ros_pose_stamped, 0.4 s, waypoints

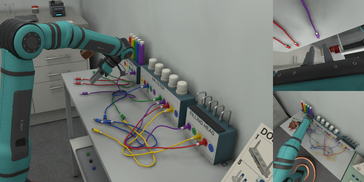R 463 403 83, -68 15 -72, -22 -98 0, 26. Camera 240 -906 710, 29 84 -46, 95 -32 2
pose: {position: {x: 0.4625, y: 0.4032, z: 0.0825}, orientation: {x: -0.922, y: 0.102, z: 0.371, w: 0.041}}
gripper: {position: 0.0263}

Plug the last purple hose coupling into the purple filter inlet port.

pose: {position: {x: 0.4284, y: 0.4103, z: 0.0223}, orientation: {x: -0.917, y: 0.085, z: 0.387, w: 0.035}}
